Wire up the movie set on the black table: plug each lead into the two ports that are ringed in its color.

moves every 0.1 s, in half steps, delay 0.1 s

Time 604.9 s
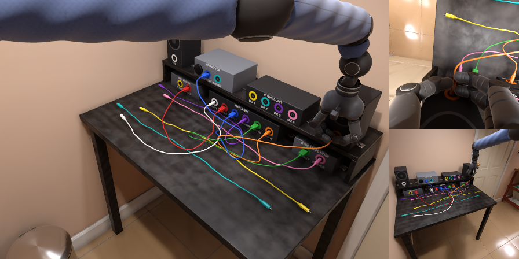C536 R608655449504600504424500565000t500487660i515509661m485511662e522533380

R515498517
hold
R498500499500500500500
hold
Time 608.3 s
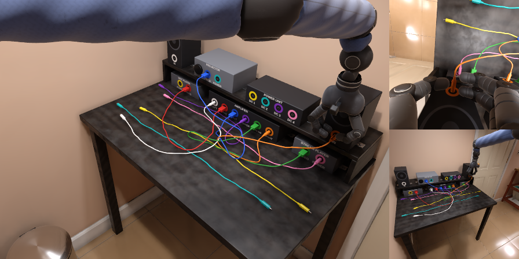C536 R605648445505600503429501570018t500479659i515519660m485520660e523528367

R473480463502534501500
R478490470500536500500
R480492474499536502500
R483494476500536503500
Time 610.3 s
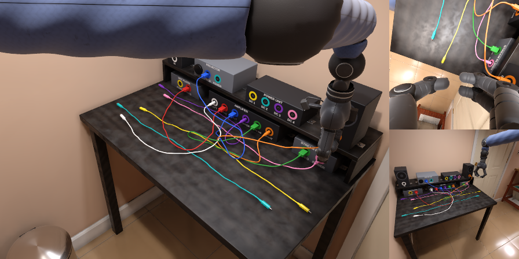C536 R591645421505600497554499584018t500479659i515519660m485520660e523524340

R488502480500534500500e501490506
R488504480500534500500e501496506
R487510477500536500500e501502506
R487528477502534501500e501512508
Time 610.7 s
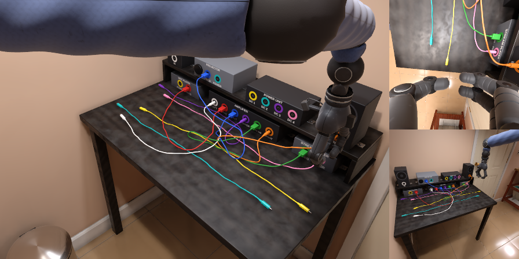C536 R590647417505600496572499569018t500479659i515519660m485520660e522522339

R488548480502532501500e503518510
R490574487500522500500
R493590492500510500500
R497588498
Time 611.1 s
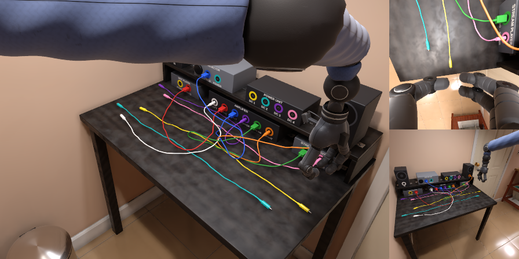C536 R587661413503600495586500550018t500479659i515519660m485520660e523526341

R498576499
R497554500
R497532498
R497512498
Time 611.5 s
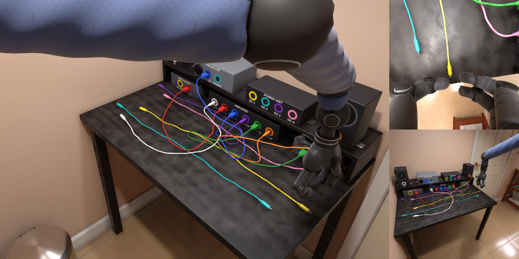C536 R588676413503600495587500550018t500479659i515519660m485520660e523528348

hold
hold
hold
hold
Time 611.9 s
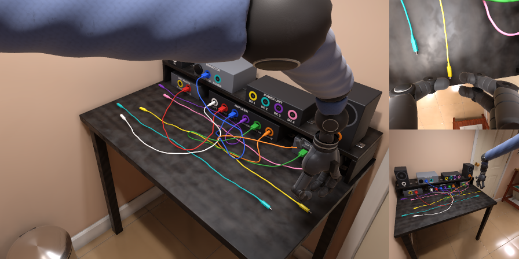C536 R588678413503600496587500550018t500479659i515519660m485520660e523528348

hold
R490508500500496500500
R482520501501490498500
R476534504502484497500
R475544503502482497500e501516524
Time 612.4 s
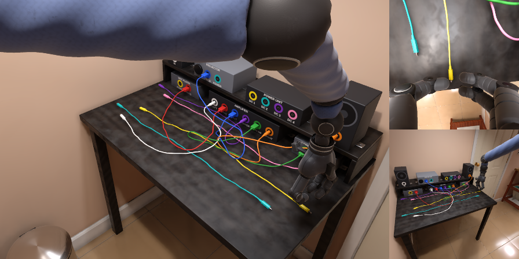C536 R585683414504600496583499556018t500479659i515519660m485520660e524529349

R480542502501486498500
R490532500501492498500
R494522498
R496514499
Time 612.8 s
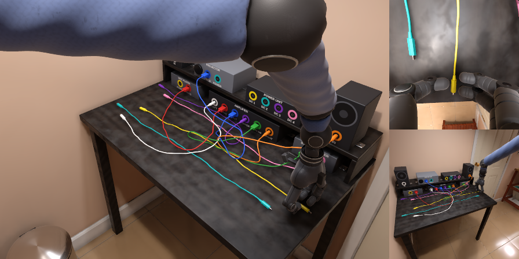C536 R582691414505600497578498562018t500479659i515519660m485520660e524531352

R497506498
hold
Ri500501501
Rt500499501
hold
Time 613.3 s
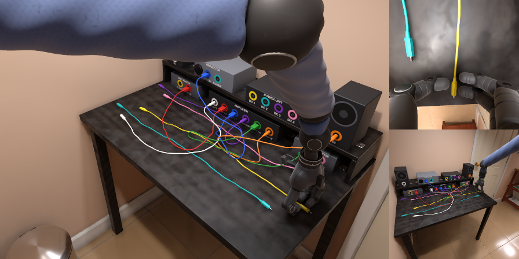C536 R582692414505600497578497562017t500480658i515519660m485520660e524531353

hold
Ri500501502
Rt500499502
hold
Rt500498502i500502502
Rt500503501i500497501m500496500
Rt500504500i500496500
Rt500504500i500495500m500495500
Rt500504500i500495500m500495500
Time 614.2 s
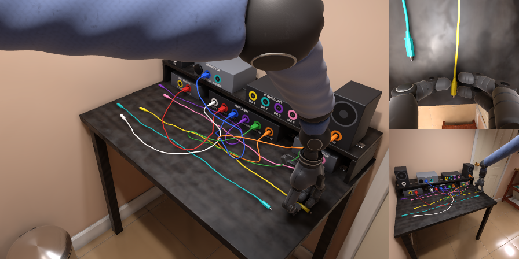C536 R582692414505600497579497562010t500483658i515515659m485516660e524531353

Ri500496501
Rt500503501i500496501m500495500
Rt500498501i500496501m500501500
Rt500499500i500500501m500499500
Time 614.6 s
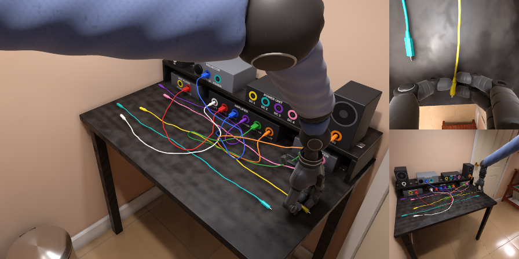C536 R582692414505600497579497562005t500485659i515512660m485513660e524531353

Rt500508495i500493496m500492496
Rt500517490i500487493m500485492
Rt500523485i500482489m500480488
R496492499
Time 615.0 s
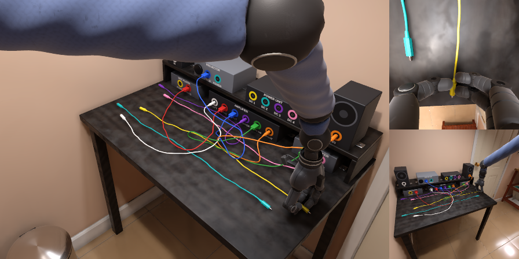C536 R582692414505600497578497562001t500487657i515510659m485512659e524531353

R497484498
R498474499t500522485i500482490
R497468498m500480489
R496468499t500522484m500480488
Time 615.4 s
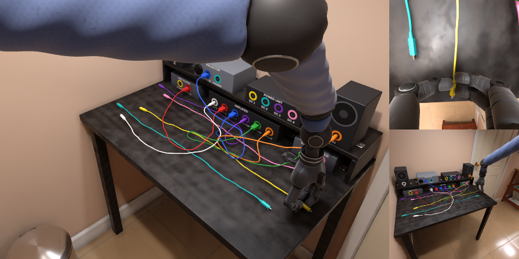C536 R582688414506600497579497562001t500487658i515509659m485512660e524530351

R497474498t500520486i500484491m500481490
Rt500517488i500486492m500484491
R498494499t500517489i500487493m500484492
Ri500487492
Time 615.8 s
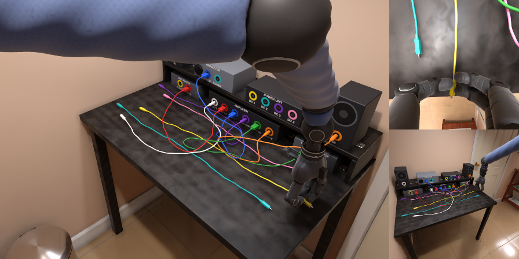C536 R582685414506600497579497562001t500487659i515509660m485511660e523529348

hold
hold
R496476499
R497452498500498500500
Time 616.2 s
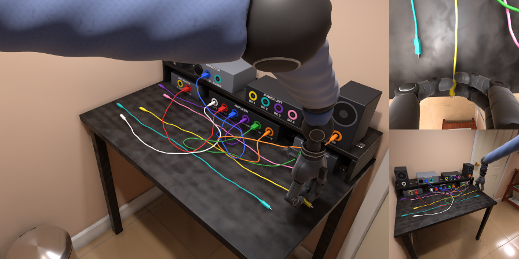C536 R582684414505600497579497562001t500487659i515509660m485511660e523529348

R498426496500492500500
R497408498500488500500t500520487i500485491m500482490
R495396503499484502500t500522484i500483489m500481488
R493394509499480502500t500524483i500481488m500479487
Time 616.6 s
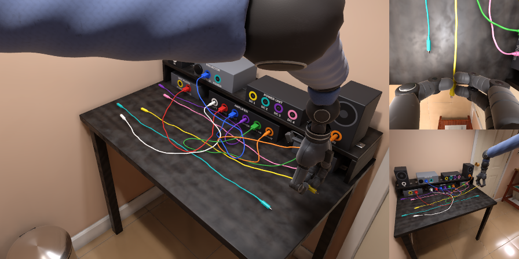C536 R582664414506600498573497568000t500487659i515509660m485511661e522523337

R484406533499478502500t500524482
R473424557499476502500
R464452578499470502500e507506546
R459474587499466502500e508514557
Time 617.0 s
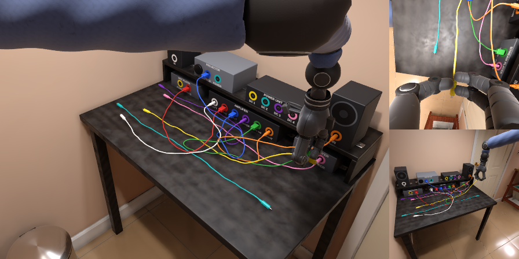C536 R577648425506600499558497581000t500487659i515509660m485511661e522519338

R460486583499464502500e508516560
R466488572499462502500t500523483e507514556
R468488566499462502500t500520486i500484490m500482489
R468488564499464502500
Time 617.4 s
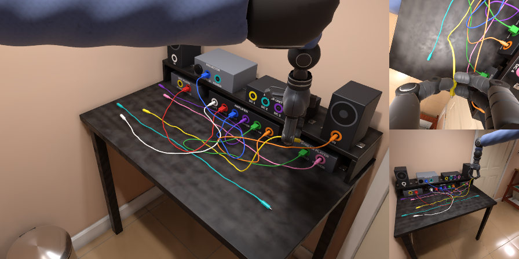C536 R571646440505600500537499593000t500487659i515509660m485511661e523521345

R468488564500464500500t500522484i500482489m500480488
R468492564500464500500t500524482i500481487m500478486
R469496562500464500500t500521485i500483489m500480489
R469498562500464500500t500520486i500484490m500482489
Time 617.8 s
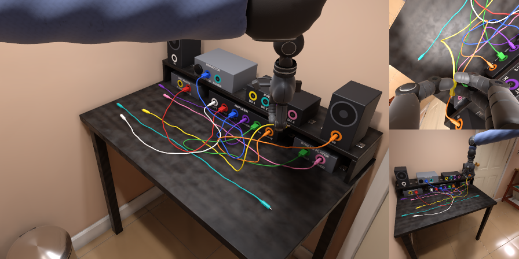C536 R563645457504600501506499600000t500487659i515509660m485511661e524523358

R470502560500462500500t500522484i500482489m500480488
R469506562500462500500t500524482i500481487m500478486
R469510562500464500500
R470510560500464500500
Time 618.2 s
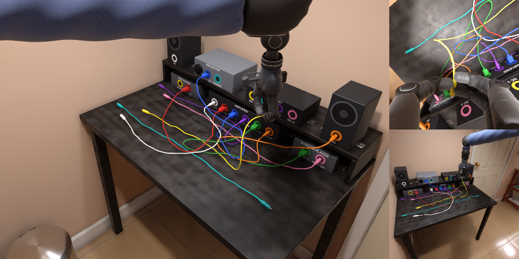C536 R558646469504600501481499598000t500487659i515509660m485511661e523526367

R470510560500464500500t500523483i500482488m500479487
R469508562500464500500t500520486i500484490m500482489
R469502562500464500500t500521485i500483489m500481488
R469496562500462500500t500519487i500485491m500483490
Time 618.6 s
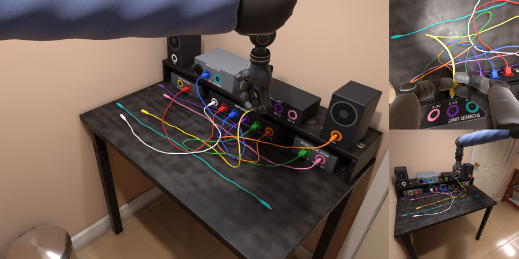C536 R550649485503600502451500587000t500487659i515509660m485511661e522531382

R469490562500462500500t500521485i500483489m500481489
R470486560500464500500t500523483i500481488m500479487
R475498554498470499500t500524482i500480487m500478486
R482518545498476499500
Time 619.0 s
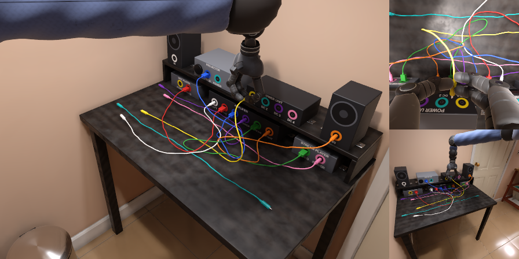C536 R545648497502600502432500573000t500487659i515509660m485511661e520533391

R490528525500486500500t500523483i500482488m500479487
R499524507t500520486i500484490m500482489
R501514498501500498500
R500506497t500518488i500486491m500483491e496502518
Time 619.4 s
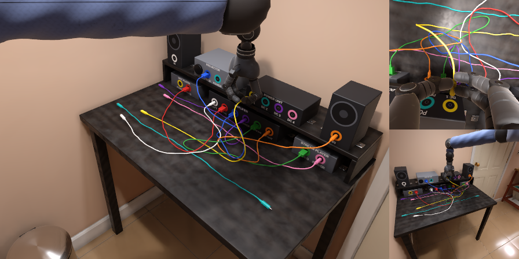C536 R544654503502600502425500567000t500487659i515509660m485511661e517537399

R497500498
hold
hold
hold
hold
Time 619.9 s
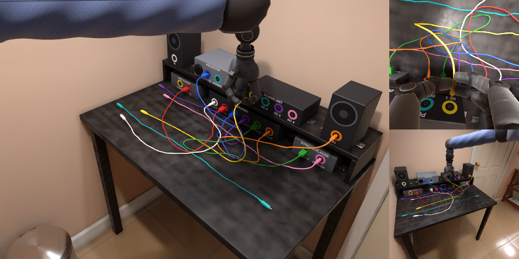C536 R544655503502600502425501567000t500487659i515509660m485511661e517536399

R503494502
R509494507
R510494510502498501500
R510496510
